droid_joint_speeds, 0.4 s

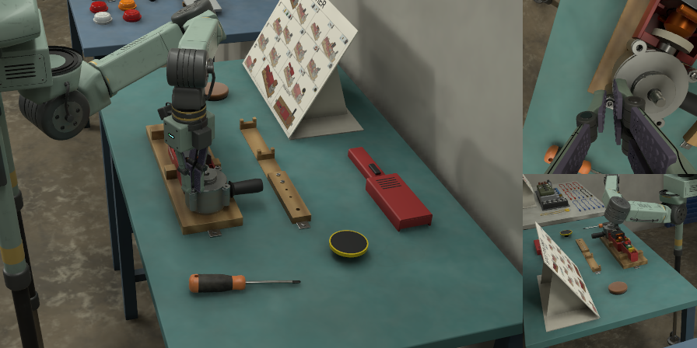R joints -24 104 66 130 64 99 134, 456 -230 101, 0 0 -100, 91 42 0, 8. Torso joints 619. Base. Camera 178 -1494 974, 26 79 -55, 95 -30 3

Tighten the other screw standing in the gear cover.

[-0.04, 0.15, 0.06, -0.01, -0.08, -0.13, -0.73, 0.85, 0.000, 0.000, 0.000, 0.000]
